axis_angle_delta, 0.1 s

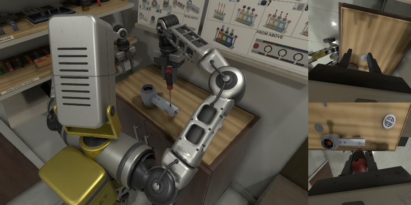R 409 -25 265, -1 0 -100, 0 -100 0, 33. L 513 314 160, 0 0 -100, 96 -30 0, 45. Base. Camera -110 -346 683, 58 47 -67, 56 -82 -9

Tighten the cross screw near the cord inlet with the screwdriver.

right position: 0.0 0.0 -0.5; rotation: 0.00 0.00 1.00 10.9; gripper: 1.8
left position: 0.0 0.0 0.0
base: 0.0 0.0 0.0
